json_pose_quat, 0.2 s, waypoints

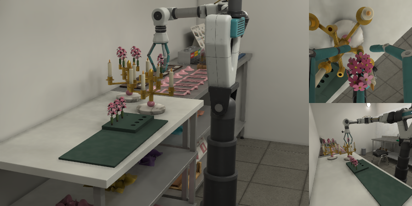R 495 -552 226, -2 -1 -100, -98 -21 2, 48, tips 0 -31 199, 26 15 199, -26 15 200. Base. Camera -466 1800 728, 38 -89 -26, -92 -39 0
{"arm": {"position": [0.495, -0.552, 0.226], "rotation": [0.008, 0.777, -0.629, -0.004], "gripper": 0.048, "thumb": [0.000, -0.031, 0.199], "index": [0.026, 0.015, 0.199], "middle": [-0.026, 0.015, 0.200]}, "base": [0.000, 0.000, 0.000]}

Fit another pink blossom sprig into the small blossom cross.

{"arm": {"position": [0.495, -0.552, 0.227], "rotation": [0.002, 0.777, -0.629, 0.001], "gripper": 0.056, "thumb": [0.000, -0.034, 0.199], "index": [0.029, 0.018, 0.199], "middle": [-0.030, 0.018, 0.200]}, "base": [0.000, 0.001, 0.000]}
